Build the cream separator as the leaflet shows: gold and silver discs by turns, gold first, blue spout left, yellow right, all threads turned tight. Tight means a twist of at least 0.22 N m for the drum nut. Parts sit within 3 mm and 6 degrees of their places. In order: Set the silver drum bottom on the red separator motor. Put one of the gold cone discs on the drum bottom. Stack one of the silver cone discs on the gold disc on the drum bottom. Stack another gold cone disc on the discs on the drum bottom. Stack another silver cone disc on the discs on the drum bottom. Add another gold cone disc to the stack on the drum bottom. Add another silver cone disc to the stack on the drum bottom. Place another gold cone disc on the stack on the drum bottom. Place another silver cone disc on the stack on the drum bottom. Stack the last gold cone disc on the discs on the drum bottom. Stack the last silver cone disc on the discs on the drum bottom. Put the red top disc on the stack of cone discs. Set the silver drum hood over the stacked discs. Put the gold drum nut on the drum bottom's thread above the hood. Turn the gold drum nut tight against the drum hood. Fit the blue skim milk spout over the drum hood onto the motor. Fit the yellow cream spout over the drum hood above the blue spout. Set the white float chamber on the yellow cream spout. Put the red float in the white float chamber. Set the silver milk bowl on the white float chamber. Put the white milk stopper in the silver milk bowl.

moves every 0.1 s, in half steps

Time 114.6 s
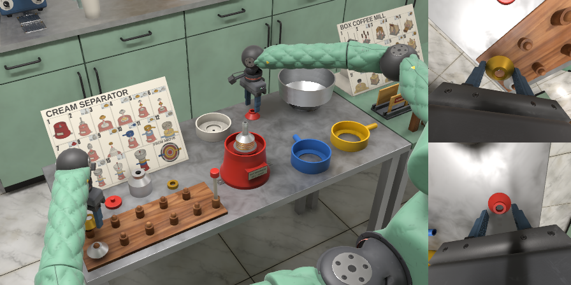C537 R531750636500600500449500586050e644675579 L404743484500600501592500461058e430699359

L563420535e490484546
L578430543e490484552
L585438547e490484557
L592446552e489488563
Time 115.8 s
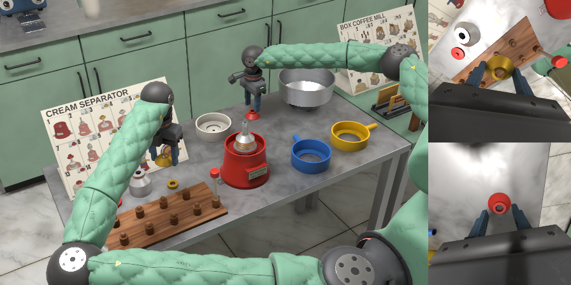C537 R531750636500600500449500586050e644675579 L460715517500600500592500461058e427687395

L599468554
L596468554
L597468555
L597470555
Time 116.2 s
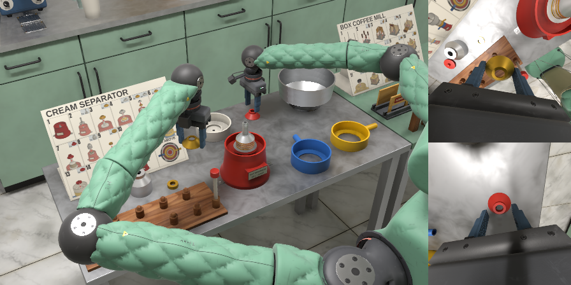C537 R531750636500600500449500586050e644675579 L480709528500600500592500461058e430682413

L600472555e525476601
L599472554e530474599
L599474554e533476597
L599482554
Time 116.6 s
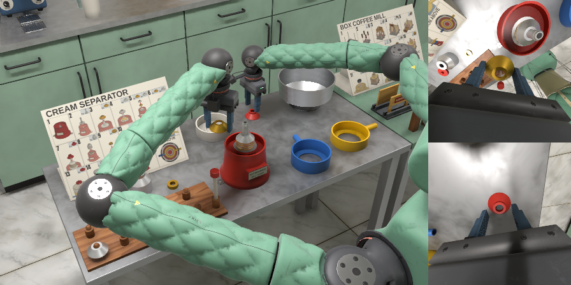C537 R531750636500600500449500586050e644675579 L501704540500600500592500461058e435675433

L599490554
L589502549
L571514538
L543520521
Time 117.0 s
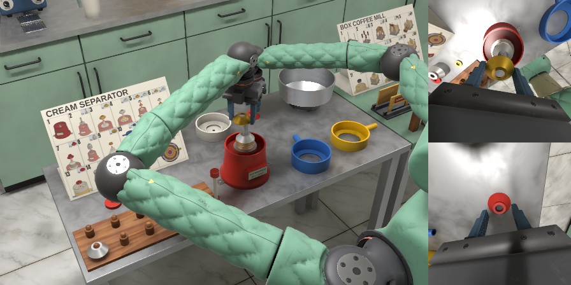C537 R531750636500600500449500586050e644675579 L518706550500600500592500461058e442673449

L522520510
L507510502
hold
L501498499
hold
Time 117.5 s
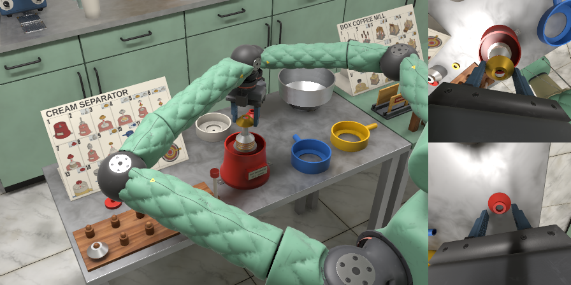C537 R532750636500600500449500586050e644675579 L519708550500600501592500461058e443675452

hold
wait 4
L503508497
L503520497
L501528499
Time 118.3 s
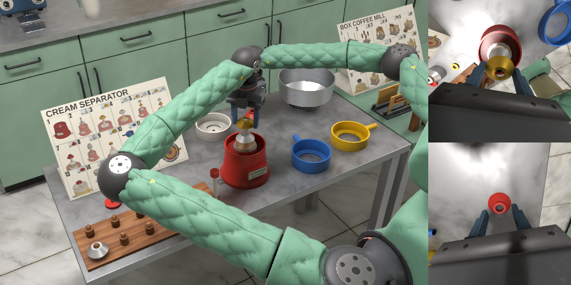C537 R531750636500600500449500586050e644675579 L519711550500600501592500461058e443676452

L501528499e500516506
L501536499
L503542497
L503538497
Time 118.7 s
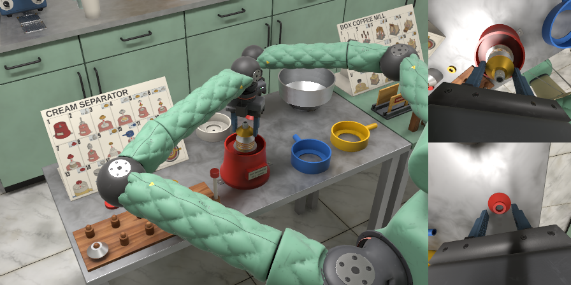C537 R531750636500600500449500586050e644675579 L519719550500600500592500461058e442679451

L501524499
L503512500
hold
hold
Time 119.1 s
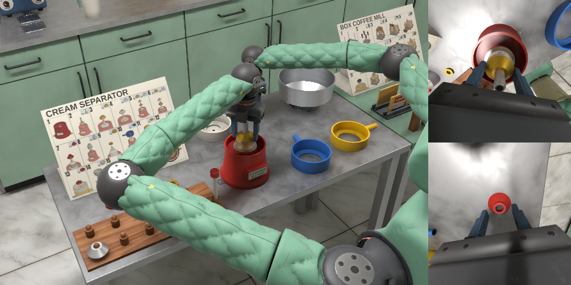C537 R531750636500600500449500586050e644675579 L519723550500600500592500461058e442681451

hold
L501498499500500500512
hold
hold
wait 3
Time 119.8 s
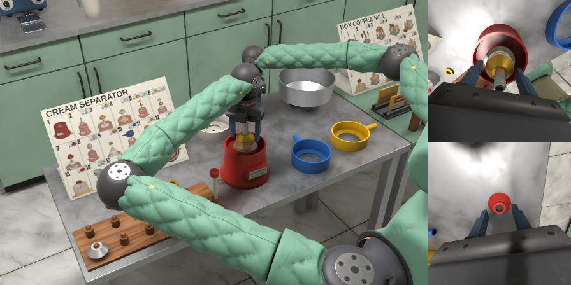C537 R531750636500600500449500586050e644675579 L519723550500600500592500461070e442681451

L503486497
L500472497
L492454491
L479446479
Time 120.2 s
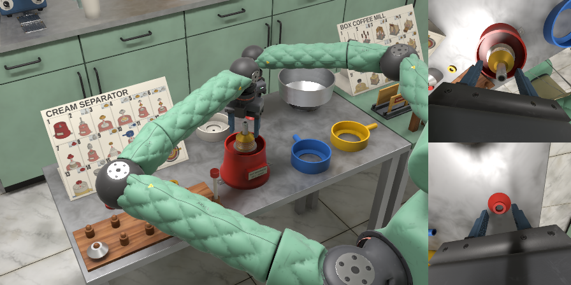C537 R531750636500600500449500586050e644675579 L517717549500600501592500461070e442679450

L454452461
L434464444e471496432
L419484433
L413496430
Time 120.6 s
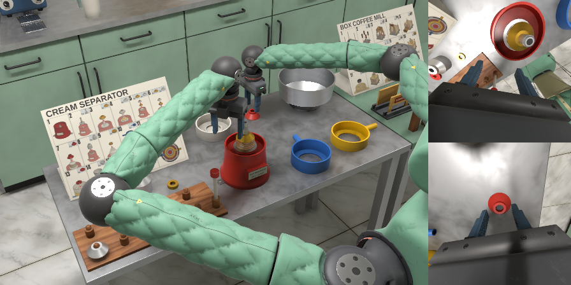C537 R531750636500600500449500586050e644675579 L502711537500600501592500461070e436677435

L415508431
L416514430
L417520432e477528411
L419522433e482524414
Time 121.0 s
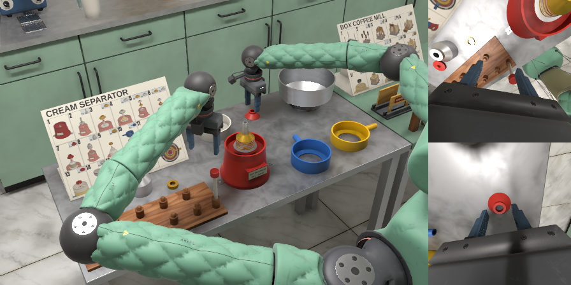C537 R531750636500600500449500586050e644675579 L484715523500600501592500460070e430683414

L417522432
L417524432
L417524432
L417524432
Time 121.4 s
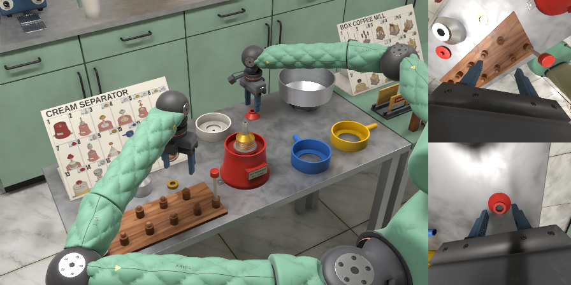C537 R531750636500600500449500586050e644675579 L466721509500600501592500461070e427689393

L419524433e500522419
L416524433e503520419
L416524433e506522422
L419524433e508522428
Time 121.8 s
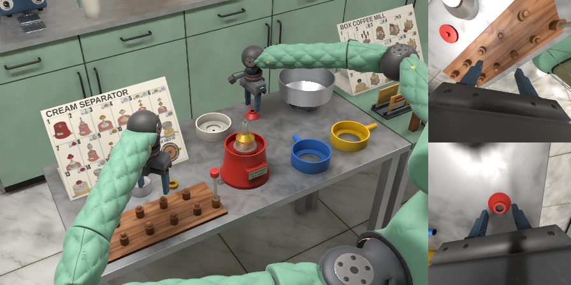C537 R531750636500600500449500586050e644675579 L448726495500600501592500461070e428693374

L419526433e511516431
L420526435
L419528433
L419528433
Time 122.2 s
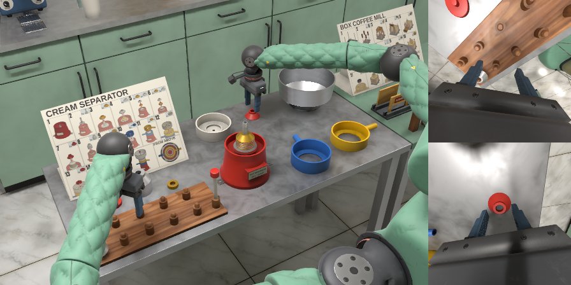C537 R531750636500600500449500586050e644675579 L430733481500600501592500461070e431697357

L422532433
L423532438
L432534445
L447532456
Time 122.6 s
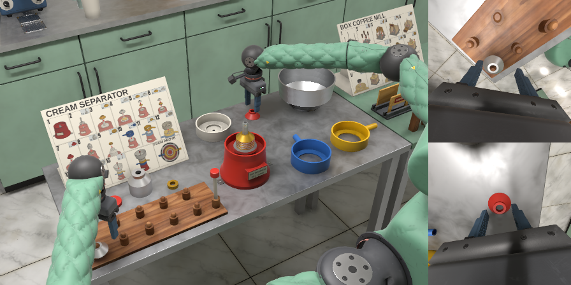C537 R531750636500600500449500586050e644675579 L414741468501600501592500461070e435700345

L466528471
L483520483
L496508493
hold
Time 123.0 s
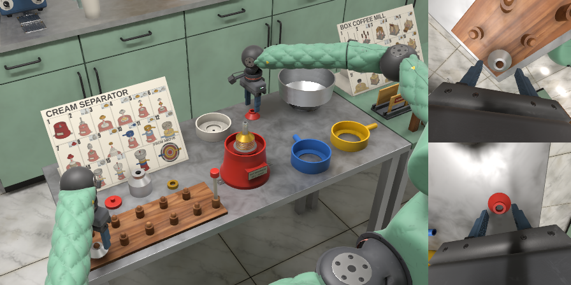C537 R531750636500600500449500586050e644675579 L411745465500600501592500461070e436701341

L503496500
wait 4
L504496502
hold
hold
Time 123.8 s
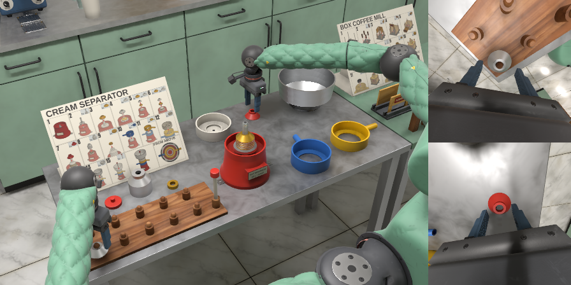C537 R531750636500600500449500586050e644675579 L411745465500600500592500461070e436701341

hold
L501504499
L501514499
L501528499
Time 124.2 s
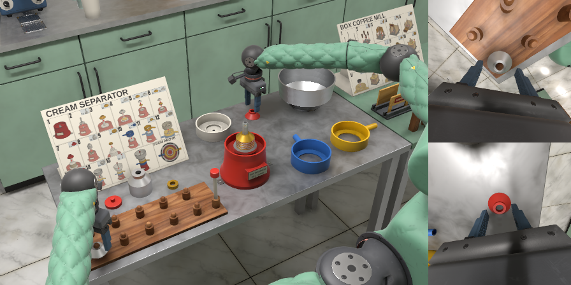C537 R531750636500600500449500586050e644675579 L411748465500600500592500461070e436701341

L501536499
L501532499
L503518500
L503506500
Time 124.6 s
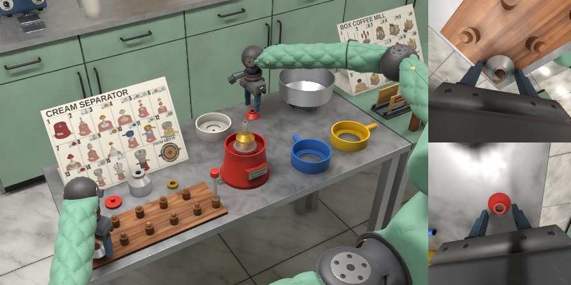C537 R531750636500600500449500586050e644675579 L411754465500600500592500461070e436701341

hold
hold
L501494499499500501460
L501494499499500501460
L504496499500500500460
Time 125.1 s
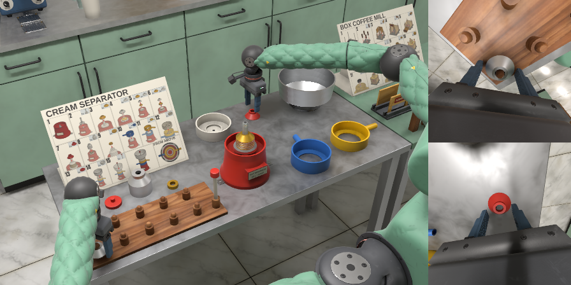C537 R531750636500600500449500586050e644675579 L410754465500600500592500461062e436701341

L504496499500500500460
L501496499500500500490
L501496499500500500490
L503496500500500500490
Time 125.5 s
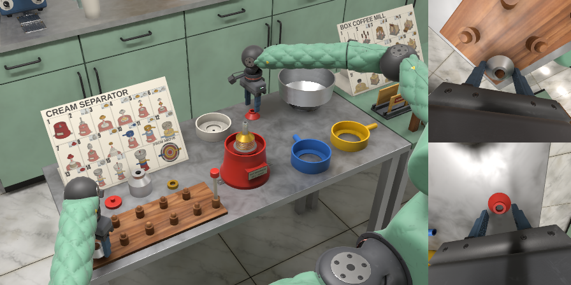C537 R531750636500600500449500586050e644675579 L411754465500600500592500461058e436702341

L503496500
hold
hold
hold
L501484499
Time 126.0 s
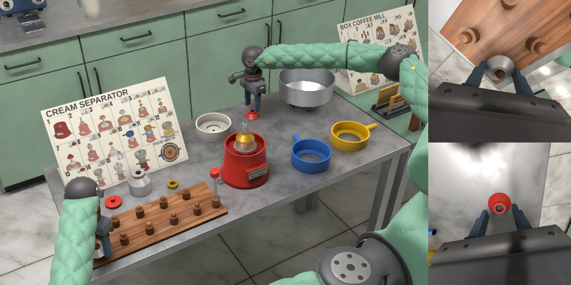C537 R531750636500600500449500586050e644675579 L411754465500600500592500461058e436702341

L504470499
L510446505
L520428514
L539420529
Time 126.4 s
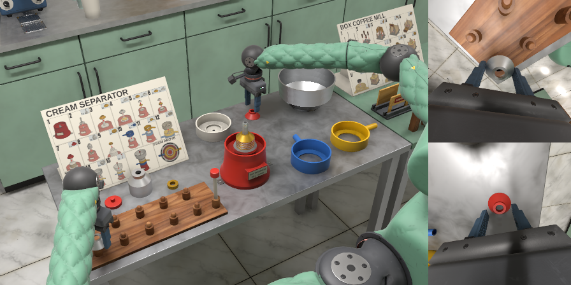C537 R531750636500600500449500586050e644675579 L412744467500600500592500460058e435701343

L560422543e481484554
L573428555e479482564
L580440560e479478572
L584448564
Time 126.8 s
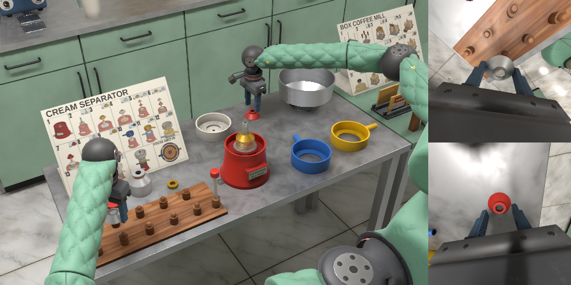C537 R532750636500600500449500586050e644675579 L426730477500600500592500461058e432697353

L587452567
L588458566
L590462567
L590464567
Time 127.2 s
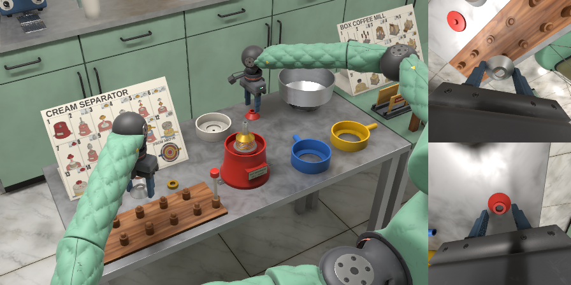C537 R531750636500600500449500586050e644675579 L444722492500600500592500461058e428693369

L588466566e490474594
L590468567
L592468568
L590468567
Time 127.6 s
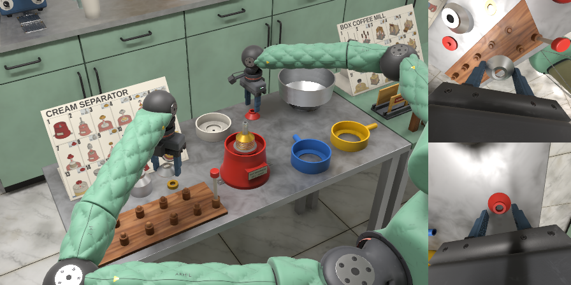C537 R531750636500600500449500586050e644675579 L462716506500600500592500461058e427688388

L590468567
L588470566e510476604
L588468566e514472603
L592468568e521470610
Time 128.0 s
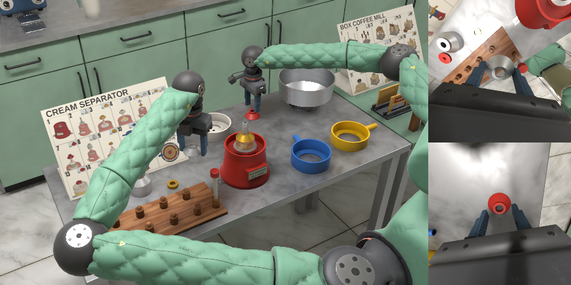C537 R531750636500600500449500586050e644675579 L481710521500600500592500461058e429682410

L592470568
L591474569
L591476569
L594482569
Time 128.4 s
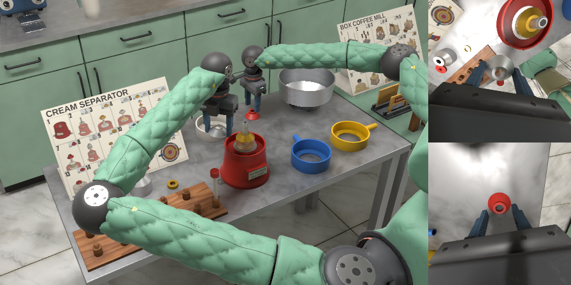C537 R531750636500600500449500586050e644675579 L500705536500600499592500460058e435676432

L588488566e541484600
L583502560
L568514549
L541522531
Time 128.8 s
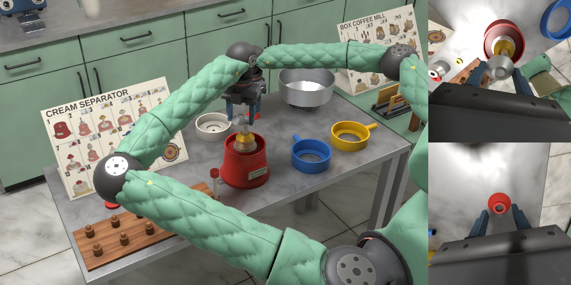C537 R531750636500600500449500586050e644675579 L516705548500600499592500461058e443673449

L520522514
hold
L503502497
hold
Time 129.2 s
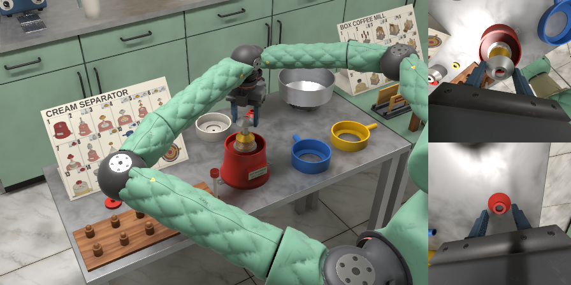C537 R531750636500600500449500586050e644675579 L519708550500600500592500461058e443674452

hold
L501506501
L501518501
L501524499
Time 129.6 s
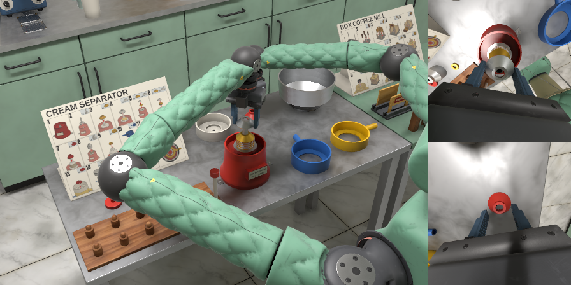C537 R532750636500600500449500586050e644675579 L519711551500600500592500460058e443675452

L501526499
L501532499
L501540499
L501534499
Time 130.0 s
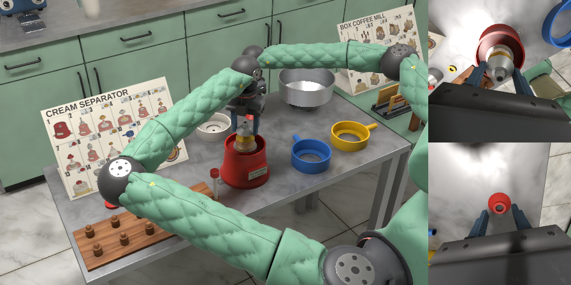C537 R531750636500600500449500586050e644675579 L519718551500600500592500461058e442679452

L503524497
L503510497
hold
hold
